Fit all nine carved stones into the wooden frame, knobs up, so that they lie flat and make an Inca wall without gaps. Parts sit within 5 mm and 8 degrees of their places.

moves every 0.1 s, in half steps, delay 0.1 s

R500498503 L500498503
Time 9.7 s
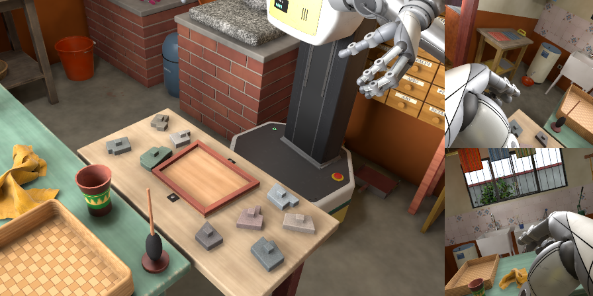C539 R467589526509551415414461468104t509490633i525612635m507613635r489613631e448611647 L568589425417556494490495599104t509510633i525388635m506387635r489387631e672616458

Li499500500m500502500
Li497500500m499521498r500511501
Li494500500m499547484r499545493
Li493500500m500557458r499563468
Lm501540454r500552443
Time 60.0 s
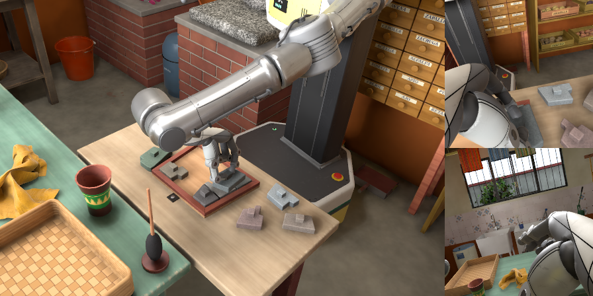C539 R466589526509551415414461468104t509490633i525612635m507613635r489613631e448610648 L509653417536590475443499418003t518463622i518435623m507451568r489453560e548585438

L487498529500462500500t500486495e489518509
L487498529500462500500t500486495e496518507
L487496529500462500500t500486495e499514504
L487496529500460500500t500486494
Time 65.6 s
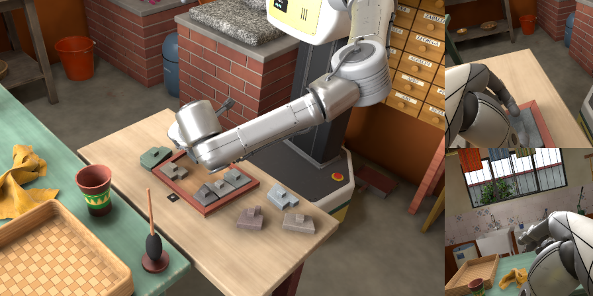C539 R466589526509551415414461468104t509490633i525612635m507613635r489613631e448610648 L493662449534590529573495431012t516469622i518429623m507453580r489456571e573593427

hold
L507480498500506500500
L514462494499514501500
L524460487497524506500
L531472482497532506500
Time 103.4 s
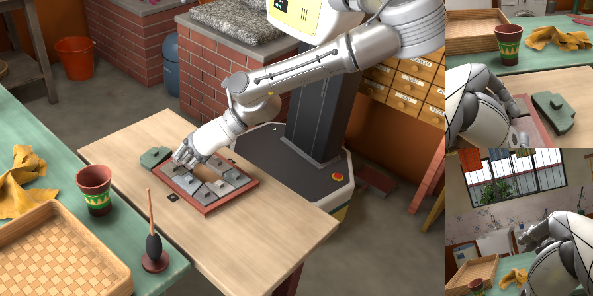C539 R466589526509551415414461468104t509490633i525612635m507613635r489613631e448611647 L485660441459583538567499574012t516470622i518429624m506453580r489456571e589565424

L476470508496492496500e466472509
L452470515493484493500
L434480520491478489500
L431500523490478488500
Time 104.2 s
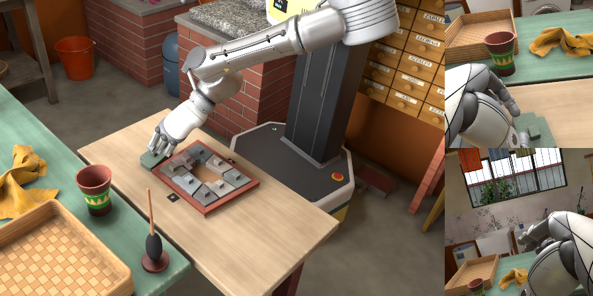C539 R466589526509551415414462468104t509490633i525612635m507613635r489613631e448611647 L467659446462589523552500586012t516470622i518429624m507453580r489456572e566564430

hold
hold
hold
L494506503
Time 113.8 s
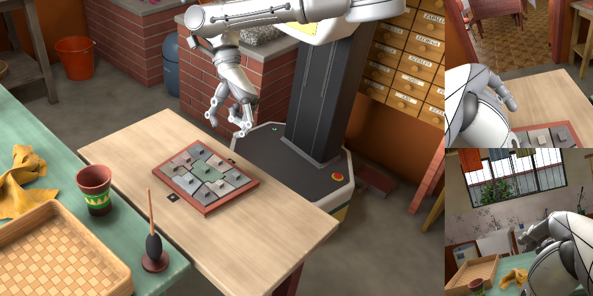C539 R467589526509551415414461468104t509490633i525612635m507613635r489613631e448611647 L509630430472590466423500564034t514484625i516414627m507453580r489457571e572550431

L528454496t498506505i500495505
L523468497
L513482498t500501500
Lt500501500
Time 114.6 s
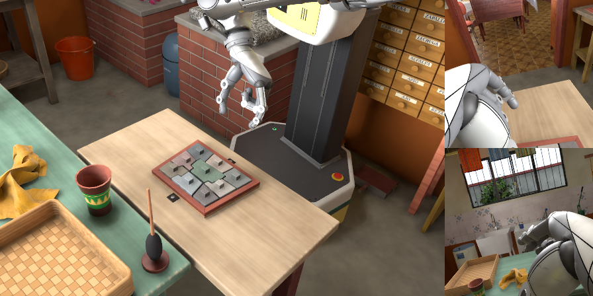C539 R466589526509551415414461468104t509490633i525612635m507613635r489613631e448611647 L514623429472590466423500563042t512489630i516409632m507453580r489457571e577546431

hold
hold
hold
hold
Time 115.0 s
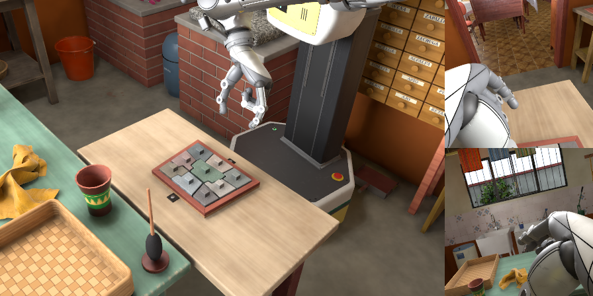C539 R466589526509551415414461468104t509490633i525612635m507613635r489613631e448610647 L514623429472590466423500563042t512489630i516409632m507453580r489457571e577546431

hold
hold
hold
hold
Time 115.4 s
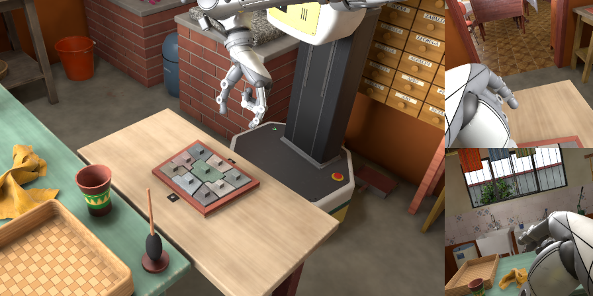C539 R466589526509551415414461468104t509490633i525612635m507613635r489613631e448610647 L514623429472590466423500563042t512489630i516409632m507453580r489457571e577546431

done
